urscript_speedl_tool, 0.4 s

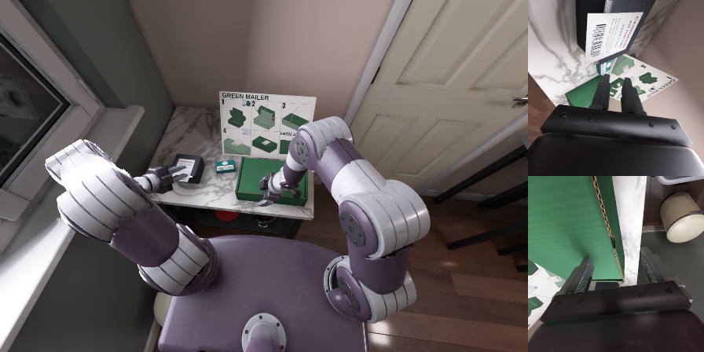R -5 777 377, -40 90 19, -11 15 -98, 85. L -331 731 452, 50 53 68, -8 -75 65, 23. Base. Camera 1649, 0 86 51, 100 0 0

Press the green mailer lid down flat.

speedl(in_tool([0.000, 0.000, 0.000, 0.00, 0.00, 0.00]), a=5) # right
rq_move(25) # right
speedl(in_tool([0.084, -0.057, -0.096, -0.44, 0.09, 0.49]), a=5) # left
rq_move(179) # left
set_base([0.000, 0.000, 0.000])
